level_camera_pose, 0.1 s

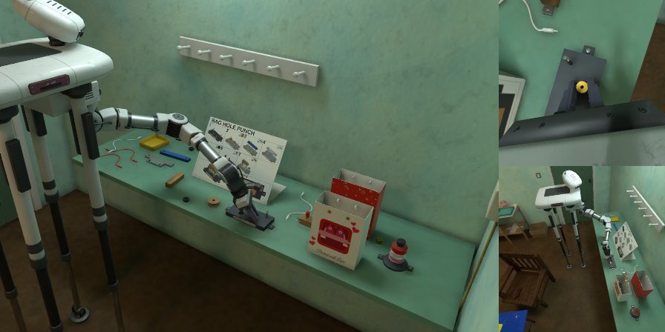R 70 1038 1401, 50 87 -3, -7 1 -100, 21. Base. Camera 1834, 2 50 87, 100 -4 0
R518760600550587497493501400021 B500500500

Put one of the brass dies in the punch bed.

R518760600549587497493500400032
